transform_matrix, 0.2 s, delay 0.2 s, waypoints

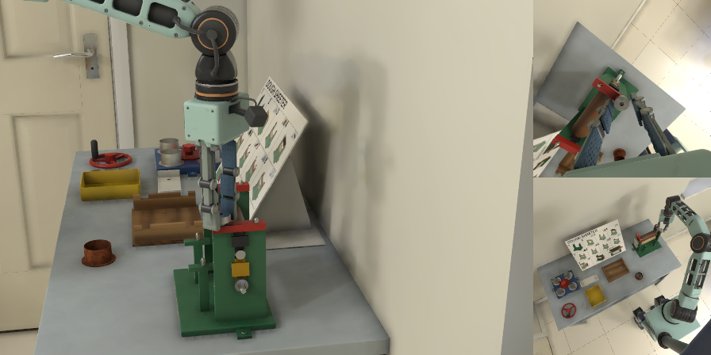R 587 -272 205, 0 -1 -100, -61 -80 1, 39. Base. Camera 477 -1395 658, 15 93 -33, 99 -16 -1
matrix: 0.796 -0.606 -0.004 0.587 -0.606 -0.796 -0.009 -0.272 0.002 0.010 -1.000 0.205; gripper: 0.039
base: 0.000 0.000 0.000

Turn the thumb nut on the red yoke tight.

matrix: 0.938 -0.347 0.002 0.586 -0.347 -0.938 -0.002 -0.271 0.002 0.001 -1.000 0.205
